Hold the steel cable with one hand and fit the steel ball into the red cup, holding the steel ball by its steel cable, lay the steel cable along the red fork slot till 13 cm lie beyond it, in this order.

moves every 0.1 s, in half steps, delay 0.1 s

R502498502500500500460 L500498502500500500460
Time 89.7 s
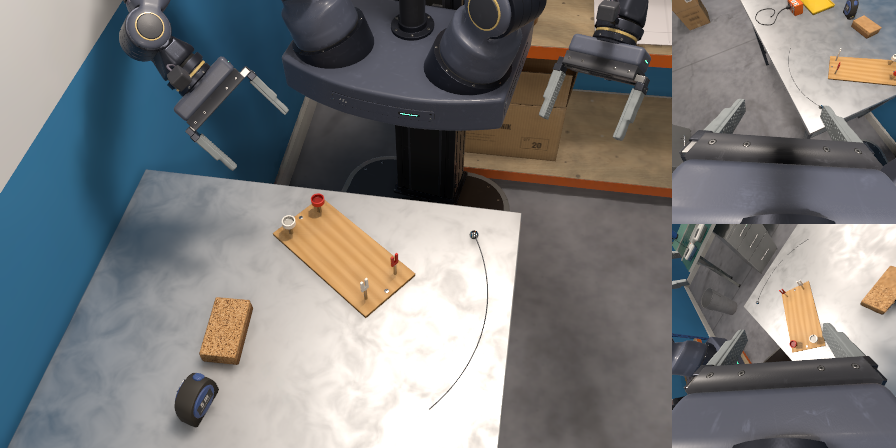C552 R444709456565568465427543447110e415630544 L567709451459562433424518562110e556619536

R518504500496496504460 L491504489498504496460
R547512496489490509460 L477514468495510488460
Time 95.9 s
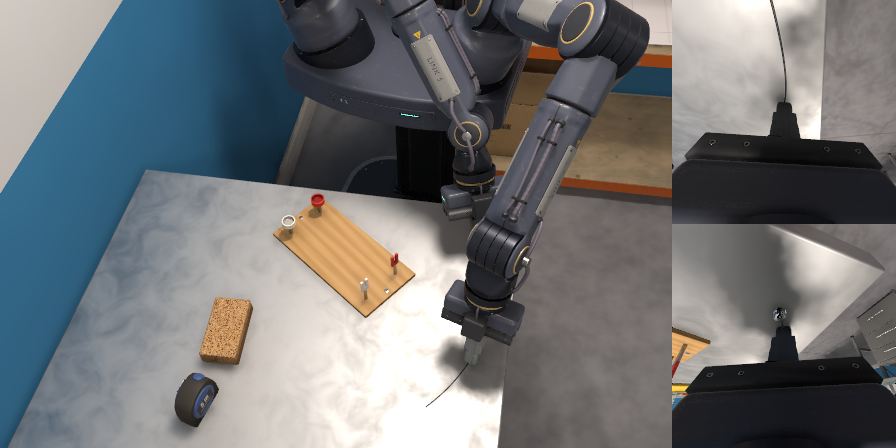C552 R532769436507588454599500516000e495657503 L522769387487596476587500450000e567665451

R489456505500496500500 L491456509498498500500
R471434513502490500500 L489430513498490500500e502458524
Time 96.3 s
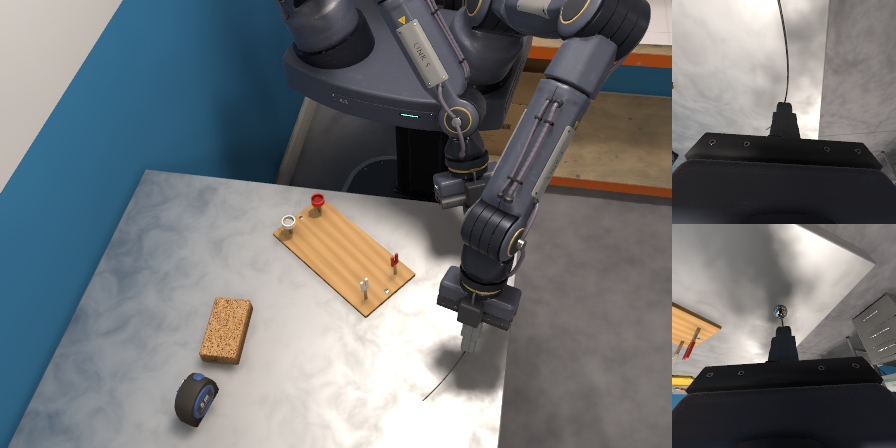C552 R528759438510589455598500521000e489651504 L520760389488596475589499455000e567660454

R413448534502468500500 L467442533498468500500
R404460537502464500500 L464454539498466500500
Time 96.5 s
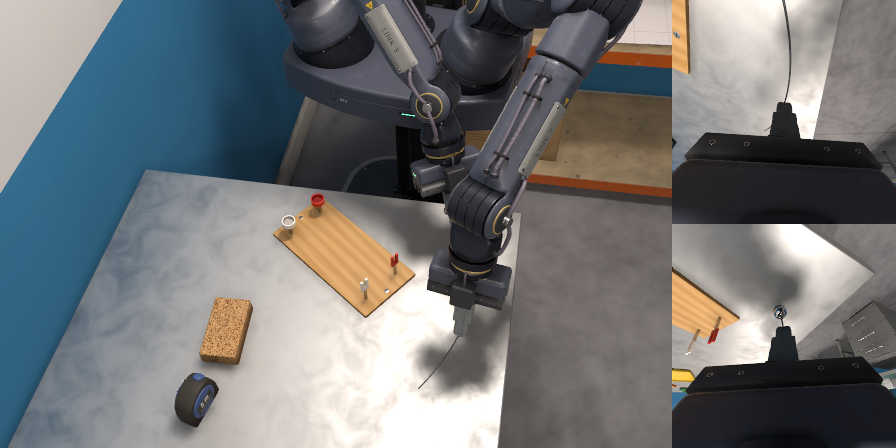C552 R519753441515589458595499531000e477644505 L517752392491596472593499464000e565653457

R402470539502464500500 L464464543498464500500
R400480539502464500500 L464474547498464498500
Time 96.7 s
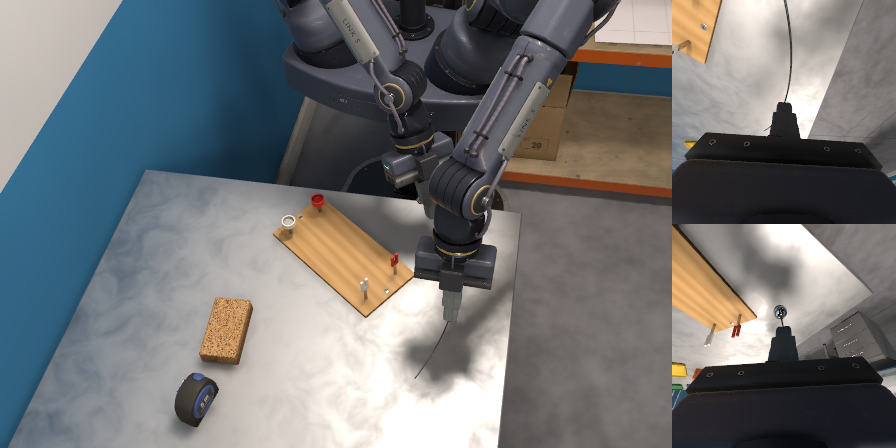C552 R509749445520590460590499544000e463639506 L513748396494595470597499477000e560648460

R398486541502462500500 L461480551498462498500
R398494541502464500500 L461488555498464498500
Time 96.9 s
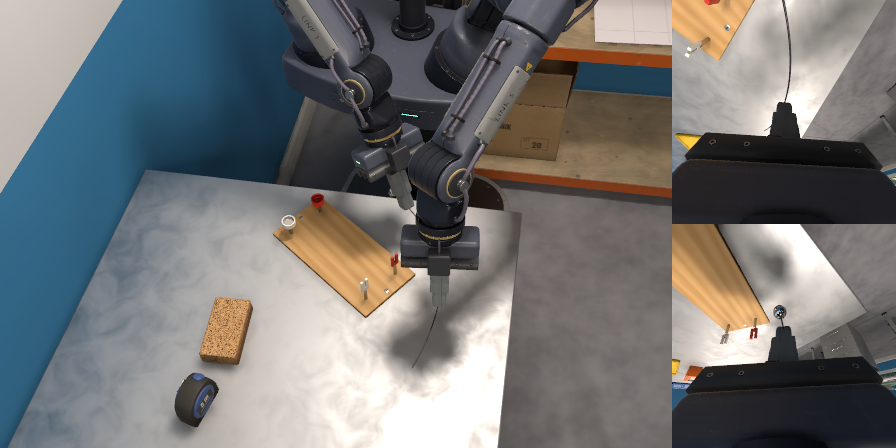C552 R498747449525590464583499556000e448638508 L509746401499595469600498491000e555644463

R400502539500464500500e355534531 L460492559496464498500
R408508538498466500500e368542534 L462498559496466498500
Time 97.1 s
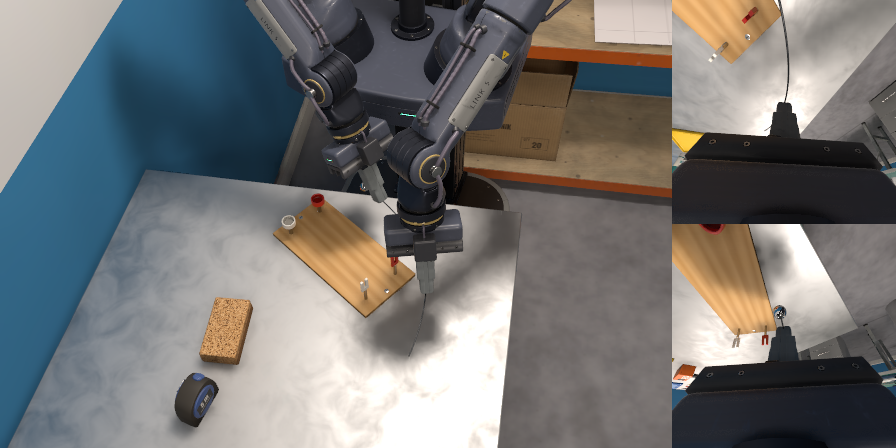C552 R487746453530590468575499566000e432639511 L505745406504595469600497504000e550641466

R416516535498470500500e388544536 L465504555496470498500
R438522524498478498500e421540527 L474510542494478497500
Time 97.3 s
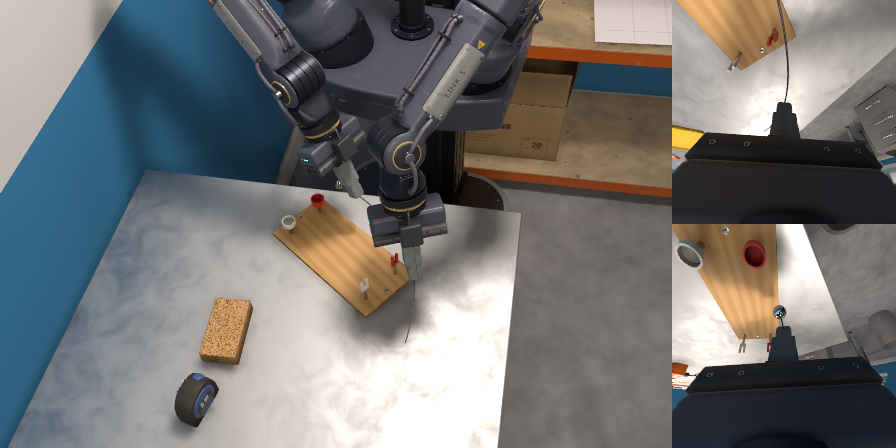C552 R478747457534590471566500575000e417643515 L501745413509594468599496517000e544639468

R458526516496484496500 L483514531494484497500
R481520510496492498500 L492510517496492498500
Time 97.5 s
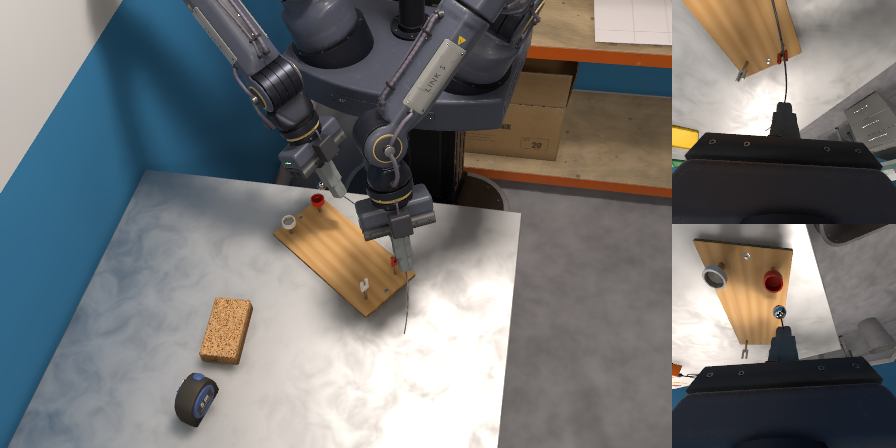C552 R471750459537589473560499580000e408648518 L498746417512593466597496524000e540639470

R493510505
hold
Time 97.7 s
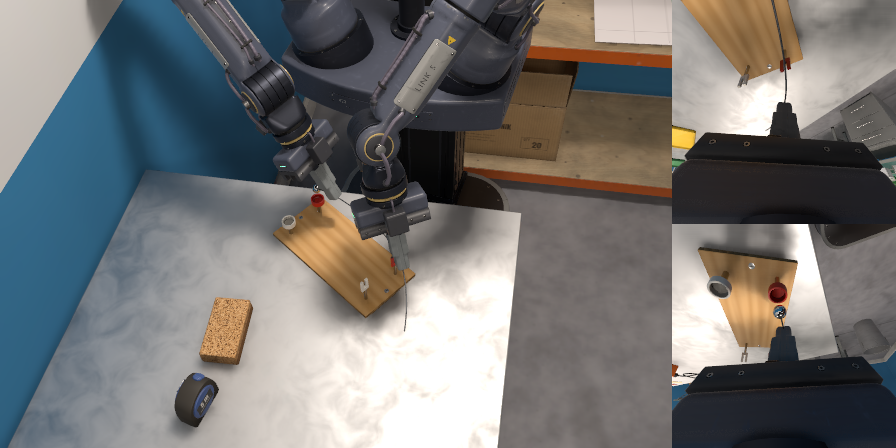C552 R470752460538588473558500581000e405650519 L497747418514593466596495526000e537639470

R502498500500500500500
L500500502
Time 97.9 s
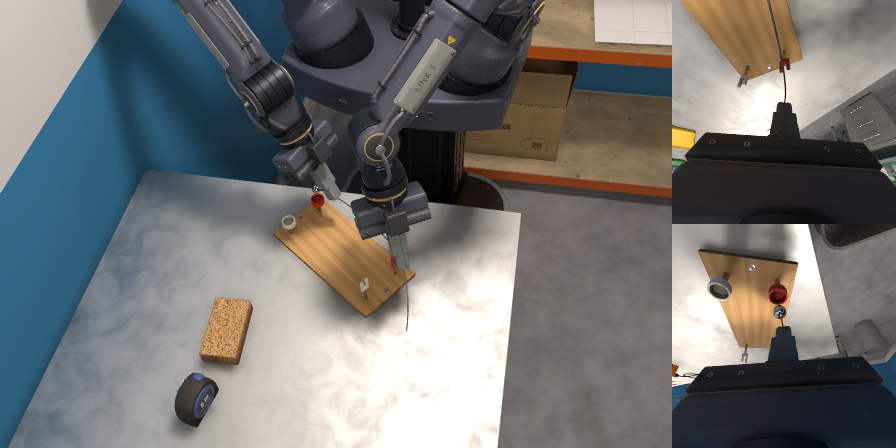C552 R470752460538588473558500581000e405650519 L498747418514593466596495526000e537639470

hold
R500500502
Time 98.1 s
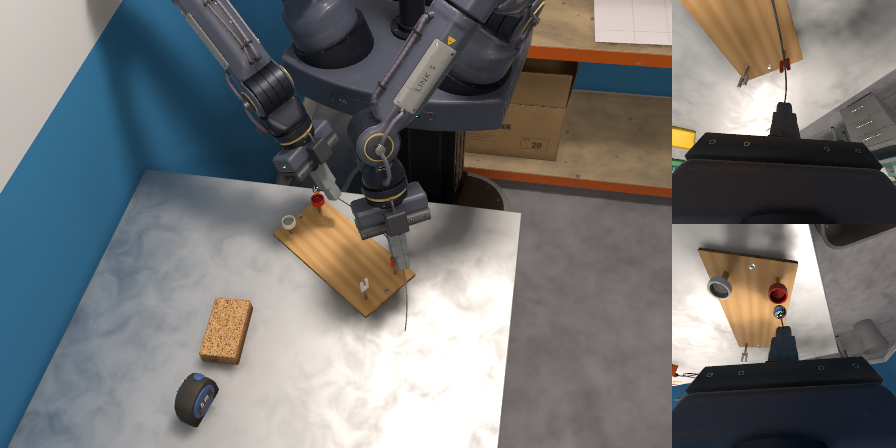C552 R470752460538588473558500581000e405650519 L497747418514593466596495526000e537639470

hold
R500504502 L500500502498500498500
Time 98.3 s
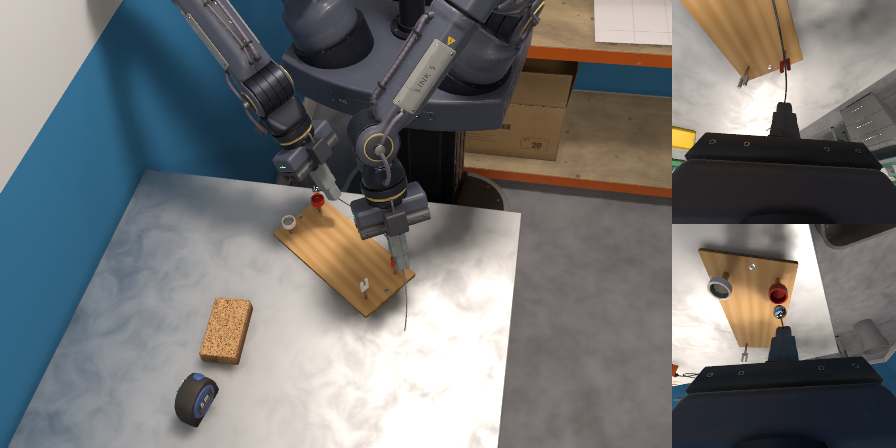C552 R470752460538588473558500581000e405650519 L497747418514593466596495526000e536639470

R500512500 L498502504496500498500
R500518500 L498504504494500495500
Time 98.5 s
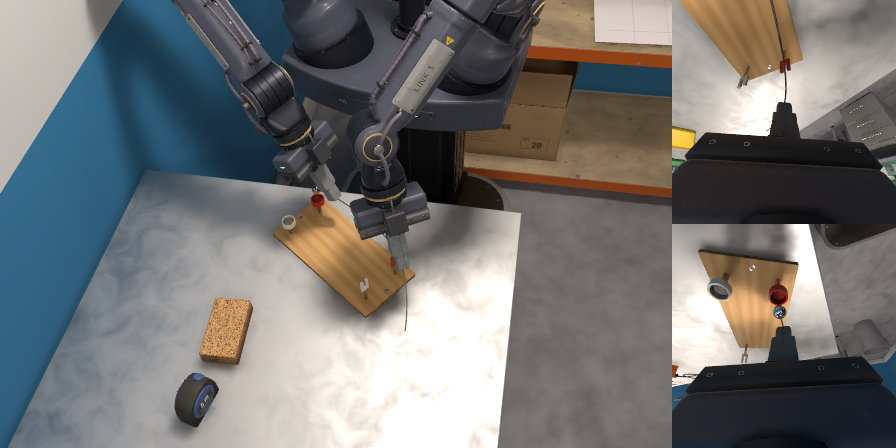C552 R469753460538588473558500581000e405650519 L497747418515593465596495526000e536639470

R500518500 L500504502494500495500
R500516502 L500502502494500495500
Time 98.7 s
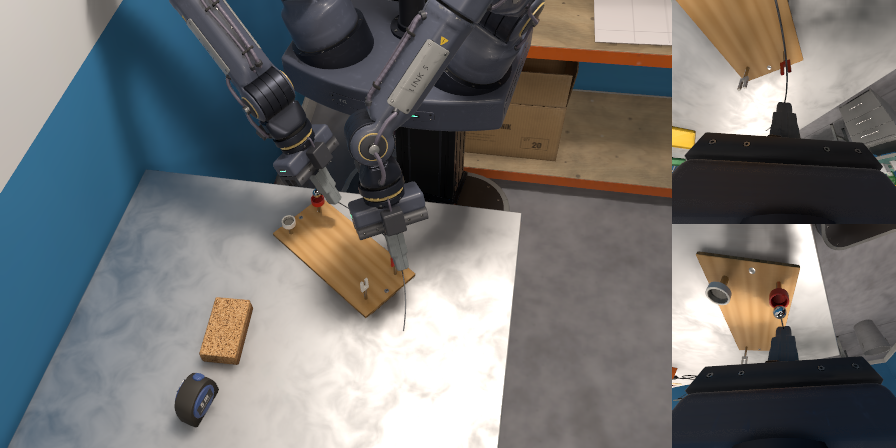C552 R469755460538588473558500581000e405651517 L497748418516592463596493526000e534639471

R502514502 L502502500
R502510502500500500522 L502502502496500498500
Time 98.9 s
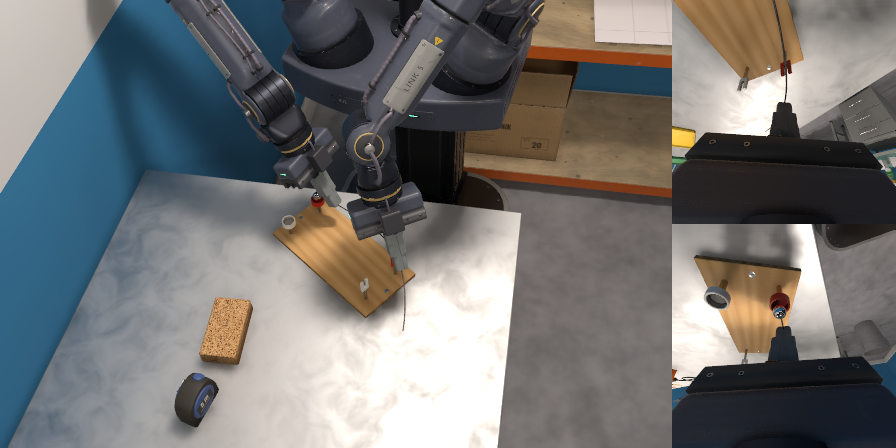C552 R469757460538588473558500581000e405652516 L497748418518591462596492526000e533639471

hold
R500500502 L500498502
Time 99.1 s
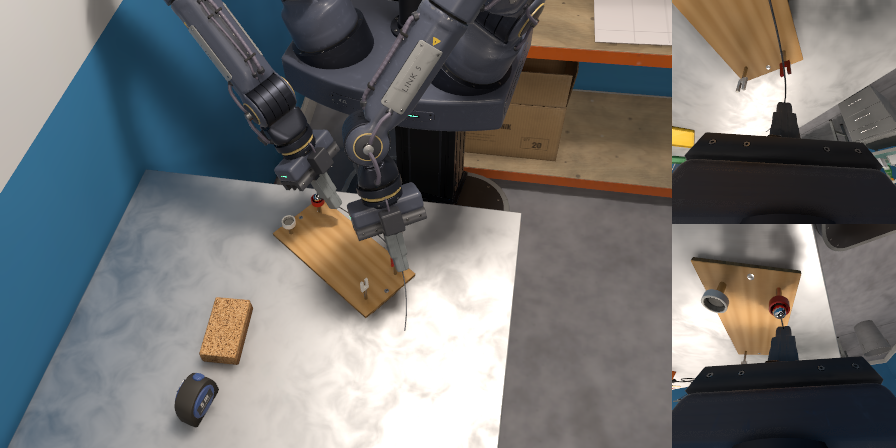C552 R469758460538588473558500581000e406652515 L497749418518590461596492527000e532639471

hold
hold
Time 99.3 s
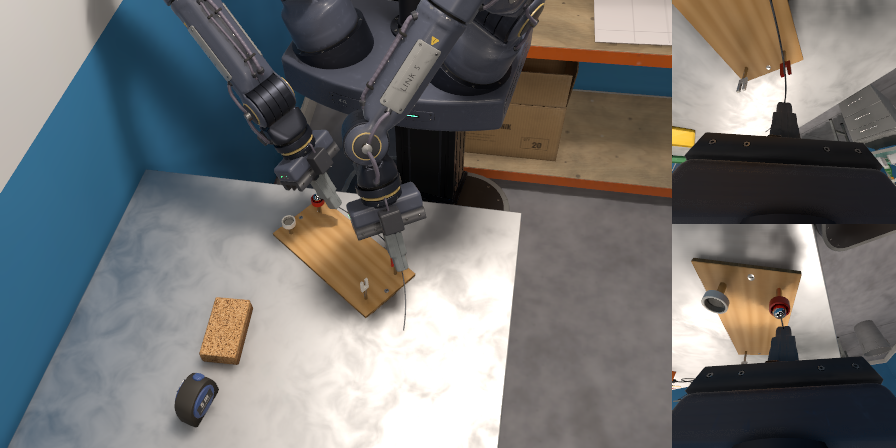C552 R469758460538588473558500581006e406653515 L497749418518590460596492527000e532639471

hold
hold
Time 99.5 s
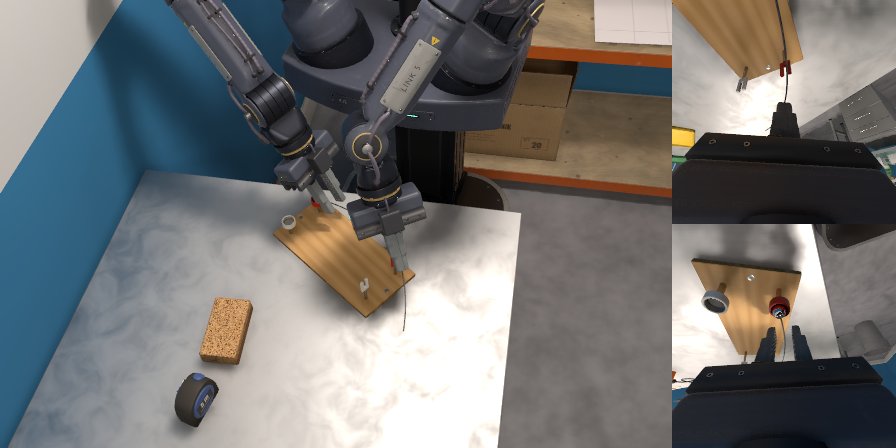C552 R469758460538588473558500581022e406653515 L497749418518590460596492527000e532639471

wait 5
R504500500 L502500502
hold
hold
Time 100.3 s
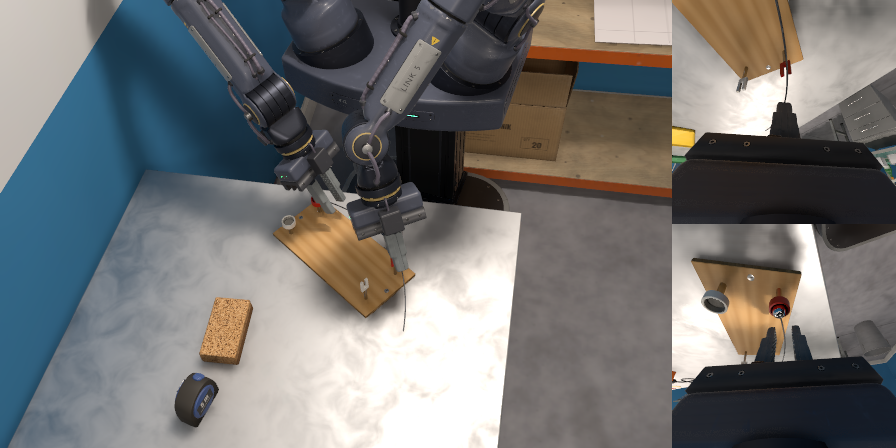C552 R469758460538588473558500581022e406653515 L497749418518590460596492527000e532639471

hold
hold
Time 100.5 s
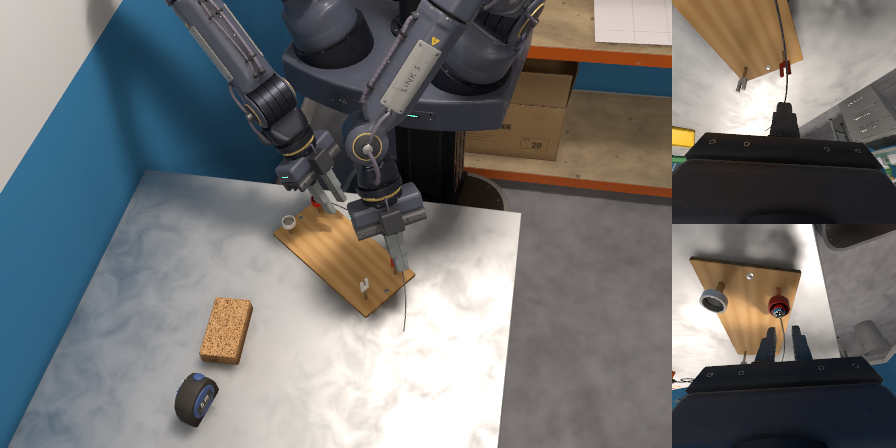C552 R470758460538588473558500581022e406653515 L497749418518590460596492527000e532639471

R500472502 L500502500502500502500
R498444504 L500508498504500502500
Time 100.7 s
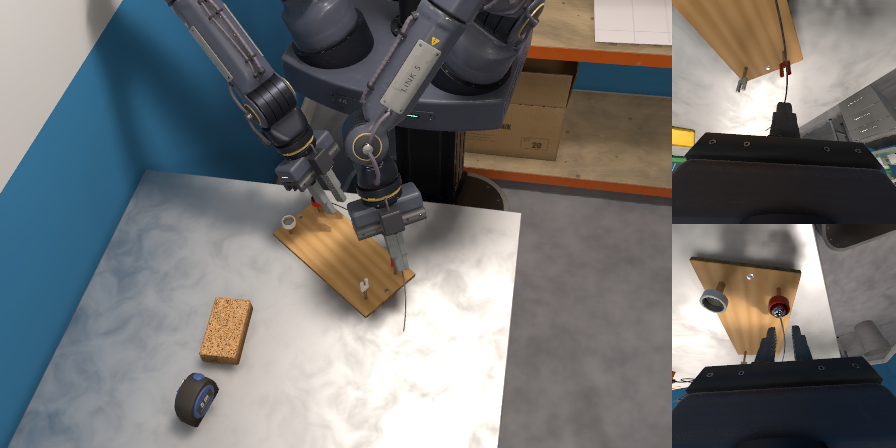C552 R470758460538588473558500581022e406653515 L497749418518590461596492527000e532639471

R495424506 L500510498504500502500
R493416507 L500512500504500504500
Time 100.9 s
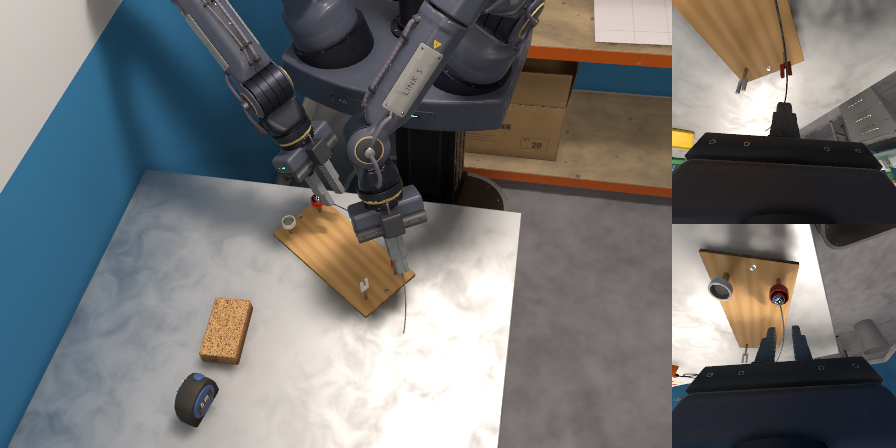C552 R469751460538588473558500581022e405650519 L497750418517591462596493526000e532640470

R491414509 L502514500505500507500
R491414509 L504516500507500507500
